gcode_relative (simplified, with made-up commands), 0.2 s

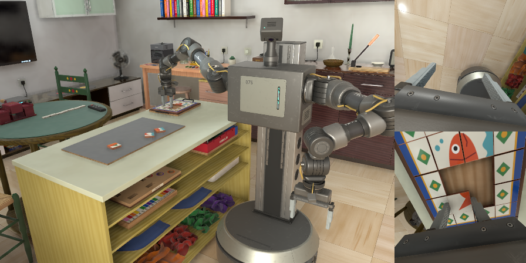R -168 -799 775, 0 0 -100, -5 100 0, 50. L 480 344 686, 0 0 -100, 0 -100 0, 110. Base. Camera 1494 593 1375, -77 -54 -34, -56 83 -3

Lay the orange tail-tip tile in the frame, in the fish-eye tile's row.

T1 G91 G1 X0.0 Y0.0 Z0.0 A0.0 B0.0 C0.0 S60.9
